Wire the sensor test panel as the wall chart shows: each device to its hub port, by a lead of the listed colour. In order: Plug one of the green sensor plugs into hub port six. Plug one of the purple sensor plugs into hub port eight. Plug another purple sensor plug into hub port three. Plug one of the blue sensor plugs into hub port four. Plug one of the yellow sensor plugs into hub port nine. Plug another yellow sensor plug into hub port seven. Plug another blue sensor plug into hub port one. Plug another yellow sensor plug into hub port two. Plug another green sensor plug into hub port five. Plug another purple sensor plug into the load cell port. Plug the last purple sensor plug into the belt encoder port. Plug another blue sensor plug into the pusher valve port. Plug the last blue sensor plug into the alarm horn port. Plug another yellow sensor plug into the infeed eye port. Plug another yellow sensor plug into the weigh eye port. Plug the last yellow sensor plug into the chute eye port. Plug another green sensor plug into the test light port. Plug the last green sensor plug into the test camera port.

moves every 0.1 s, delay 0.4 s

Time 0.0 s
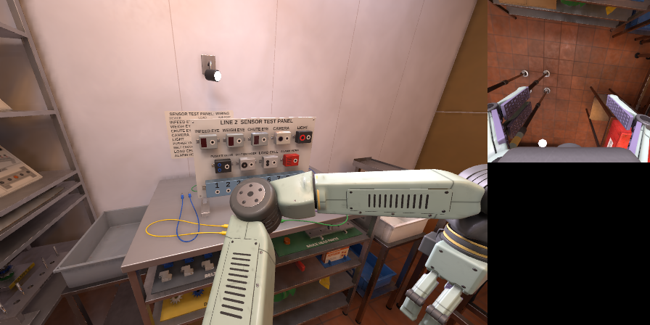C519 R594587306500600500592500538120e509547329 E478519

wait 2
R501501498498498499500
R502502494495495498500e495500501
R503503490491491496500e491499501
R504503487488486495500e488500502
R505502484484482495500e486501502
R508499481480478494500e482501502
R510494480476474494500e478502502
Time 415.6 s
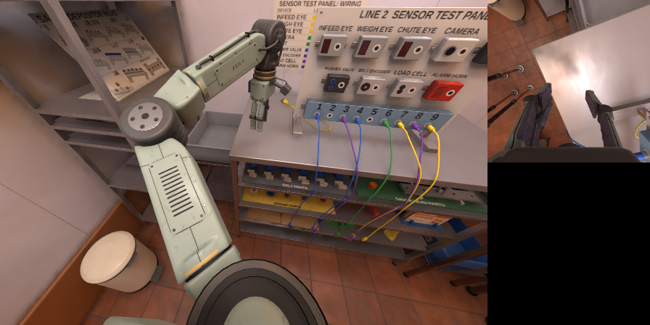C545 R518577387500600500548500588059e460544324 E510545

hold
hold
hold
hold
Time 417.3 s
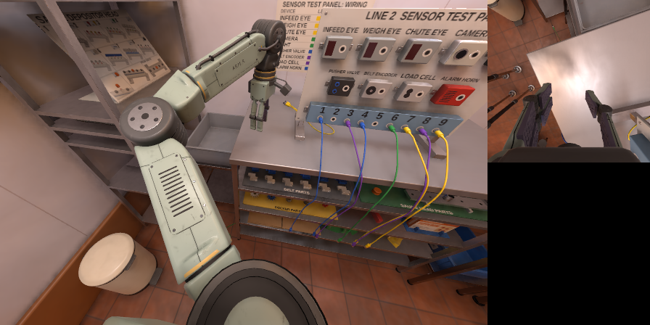C545 R518577387500600500548500588059e460544326 E510545

B569484530
B569484530
B567484530
B563485528
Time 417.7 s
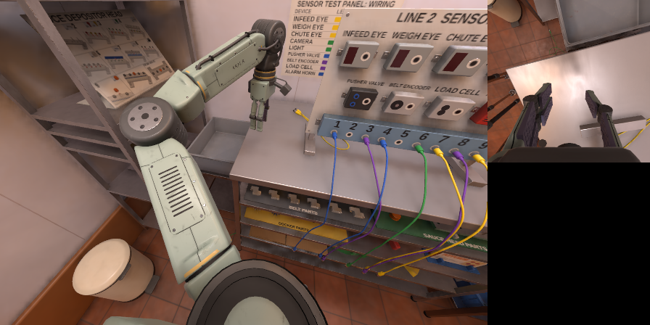C545 R518577387500600500548500588059e460544323 E510545

B558486526
B552487523
B544489520
B535491515
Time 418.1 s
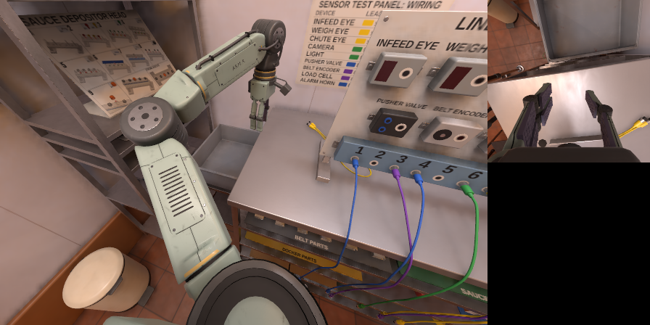C545 R518577387500600500548500588059e460544323 E510545

B524494511
B514497507
hold
hold
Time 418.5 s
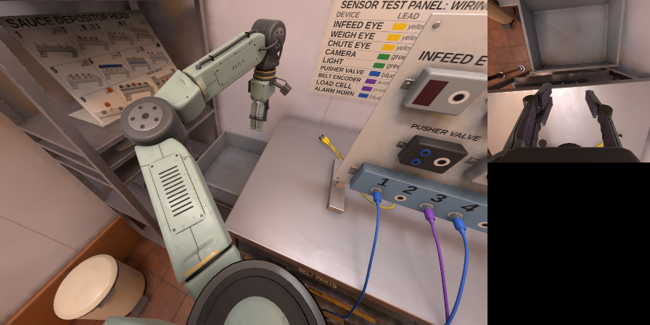C545 R518577387500600500548500588059e460544325 E510545

hold
hold
hold
hold
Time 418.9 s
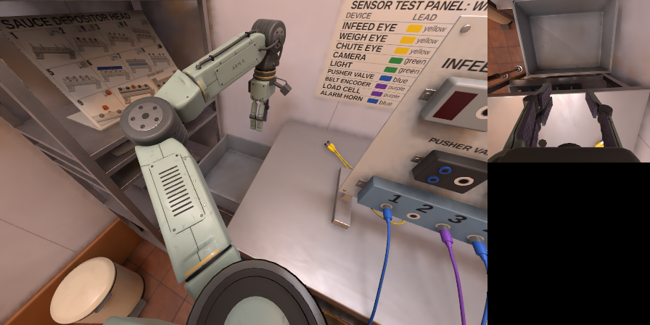C545 R518577387500600500548500588059e460544323 E510545

R510501496500502500470
R522502491499505500500
R538503484499509499500
R549504479498511499500e519499510
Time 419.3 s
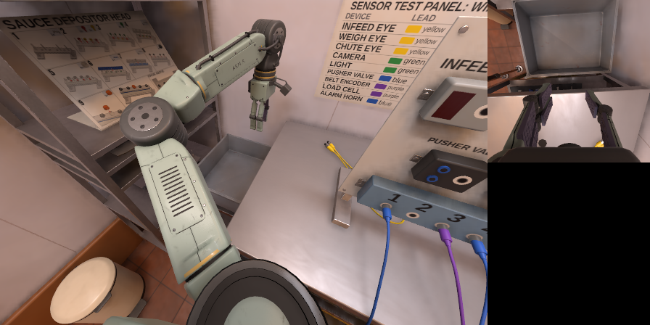C545 R518577387500600500548500588059e460544324 E510545

R554504476498512499500
R555504476498513499500
R554504476498513499500
R555506476498513499500e532501513
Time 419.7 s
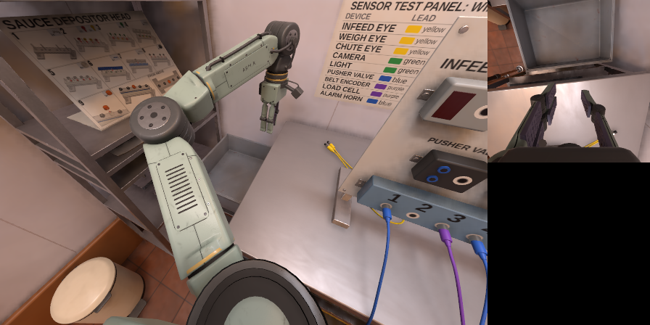C545 R529578383501600499556500583040e463545326 E510545

R555507476499513498500e533500511
R555507476499513498500e536502511
R555507477498512498500e538504510
R554506477498512498500e540504509
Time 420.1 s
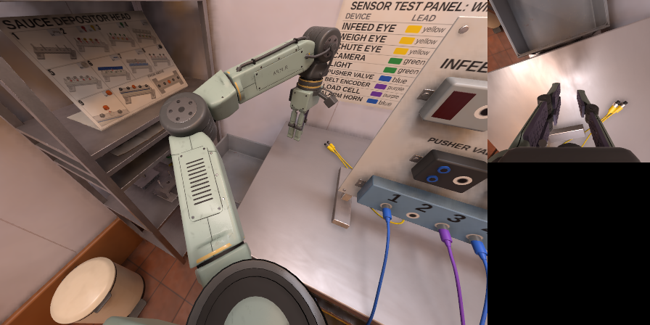C545 R552580373501600496570502571029e475545331 E510545

R555505476498512498500e542504507
R555503476499513498500e545504505
R551502479499512498500e543504502
R545503481499511498500e538502499
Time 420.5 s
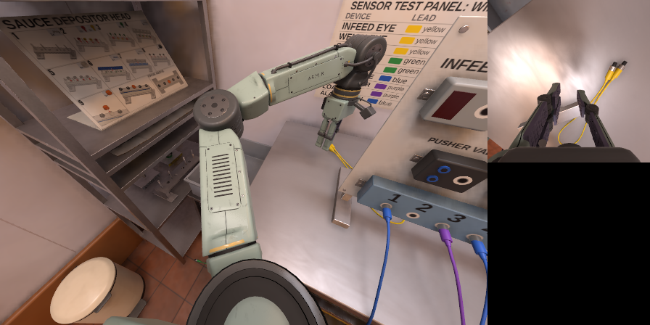C545 R574583363502600494582502558029e490546336 E510545

R532507486499507498500
R519509492500504498500
R508508497500502499500
R503505499
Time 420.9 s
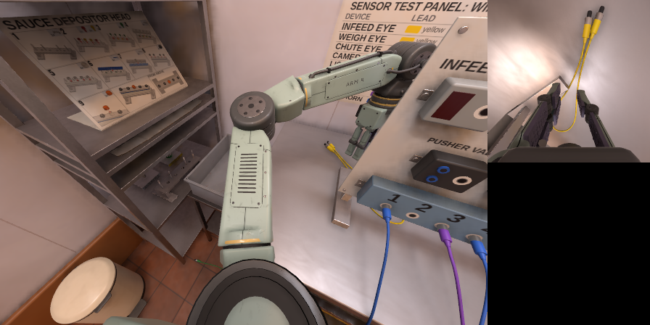C545 R596584353503600491591501542029e508547338 E510545

hold
R501501500
hold
hold
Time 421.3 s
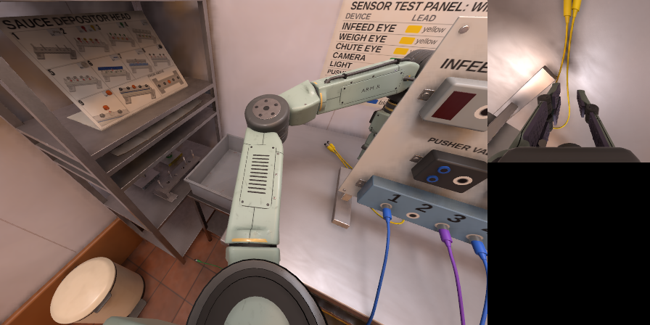C545 R604587350503599490593501536029e516549338 E510545

hold
hold
hold
R499499499
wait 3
R501504498
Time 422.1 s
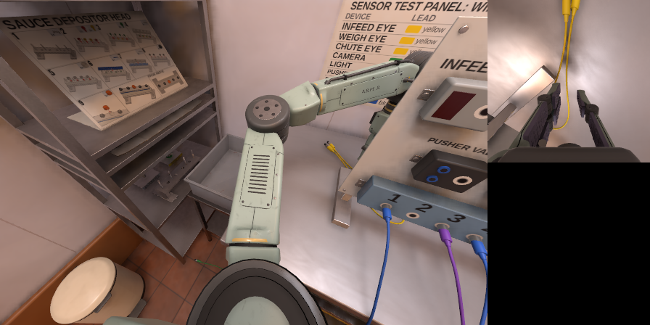C545 R604588350503599490593500537029e516549338 E510545

R502509496500499500500
R504517492500497499500
R506522490500496499500
R505523492
R504521494499498500500
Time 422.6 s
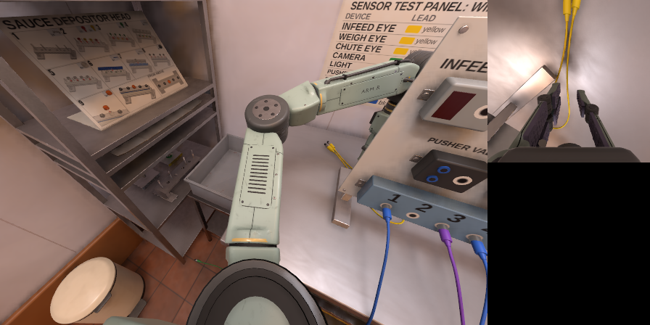C545 R604588349503599490593500537029e516550338 E510545

R502517497
R500514499500500500500e498504501
R498509504501501500500
R496505508502501501500
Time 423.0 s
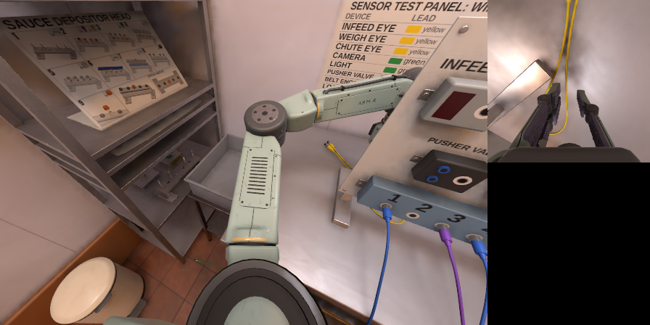C545 R606596346505599491592500540029e516553339 E510545

R495502511502501501500
R494501512503502501500
R494500512503502501500
R494500512503502501500
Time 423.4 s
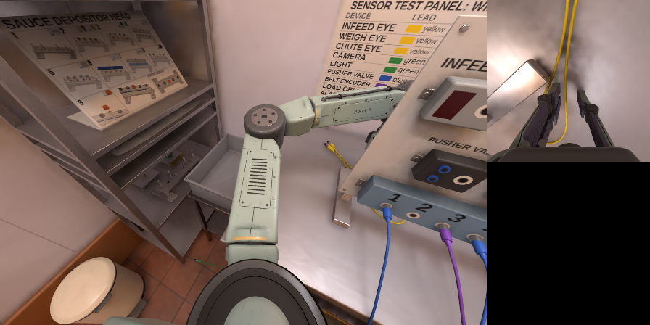C545 R606602346504599491591500541029e515555340 E510545

R494501512503502501500
R493501513503502501500
R494501512503502501500
R494501512503502501500
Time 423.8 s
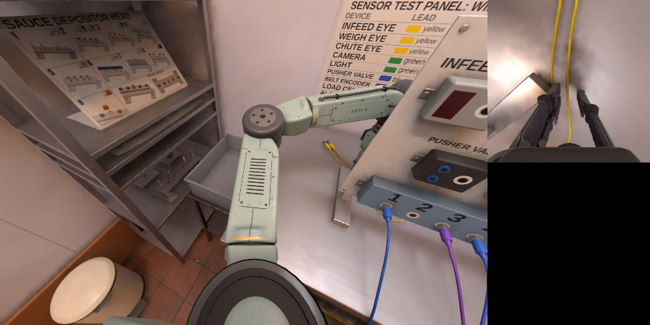C545 R604602351503600494592500539029e514555340 E510545

R494501513502502501500
R494501514502502501500
R495501513502502501500e499498500
R495501513502503501500e498496499
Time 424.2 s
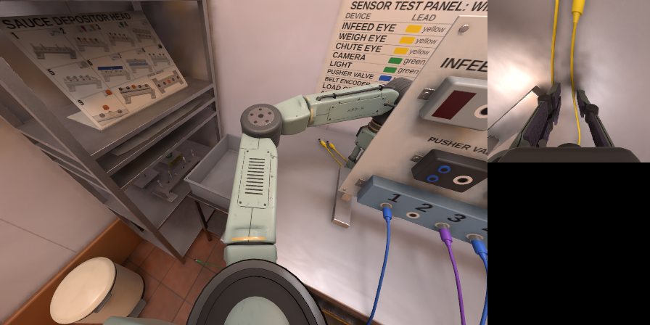C545 R601602356501600498593499536029e513555340 E510545

R496501513
R496501513501503500500
R496501512501503500500
R496501513502502500500
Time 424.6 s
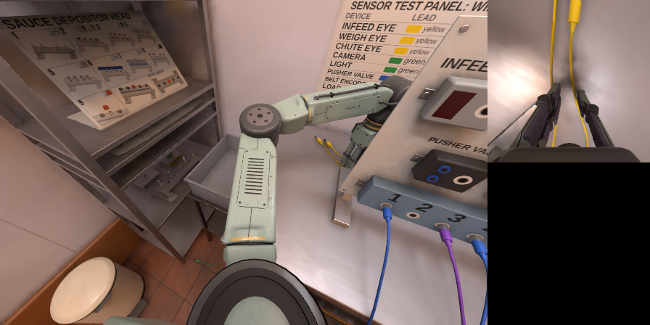C545 R599602361500600501594500533029e512555340 E510545

R496501513502502500500
R496501513502502500500
R496501512501503500500
R496501512502503501500
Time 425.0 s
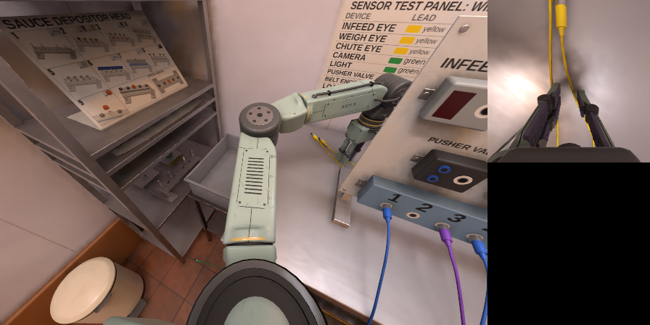C545 R597602367500600502596500529029e512555340 E510545

R497501513503503501500
R497501513504503501500
R498500513505504500500
R498500513506504501500
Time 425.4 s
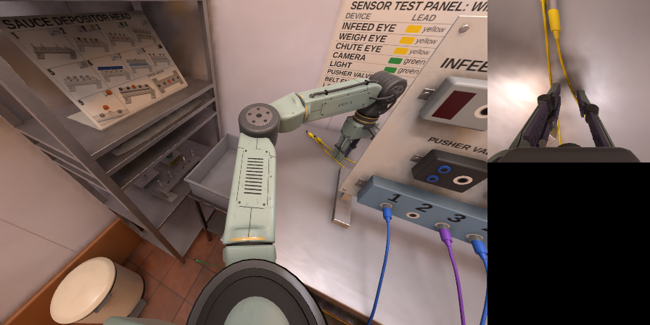C545 R596602372499600503597500526029e512555340 E510545

R499500513506505501500e500494499
R499501512506505501500
R498501512505504500500
R498502511503502500500
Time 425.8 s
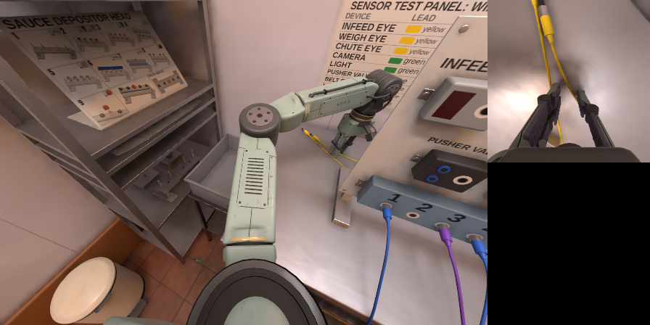C545 R594602376498600508597500522029e512555340 E510545

R499503509
R500503506
hold
hold
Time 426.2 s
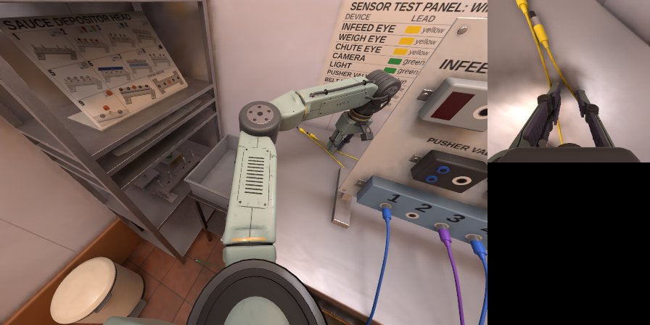C545 R594602381498599515599500516029e512554340 E510545

hold
hold
hold
R504503497501502500500
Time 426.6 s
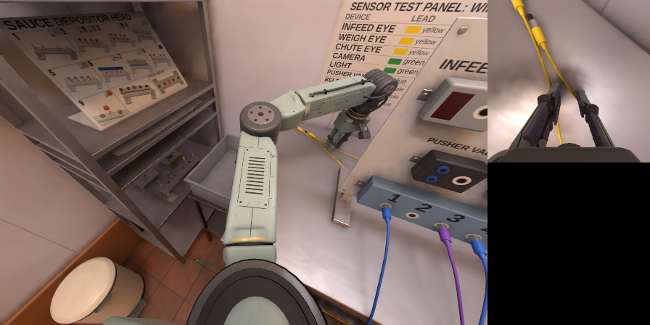C545 R593602384497599516599500516029e512554340 E510545

R509503493501504500500
R512503490501505499500
R512503489500504499500
R508503493
R505503496
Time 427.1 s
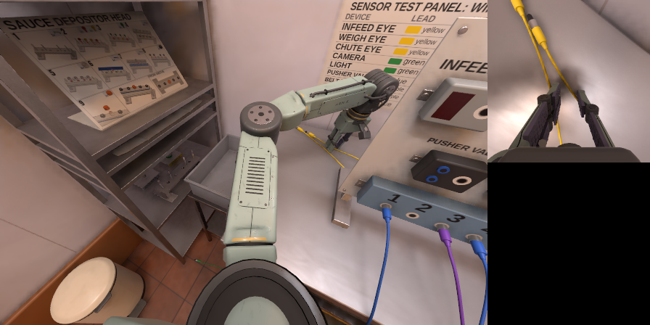C545 R594602383497599517599500514029e512554340 E510545

hold
hold
hold
hold
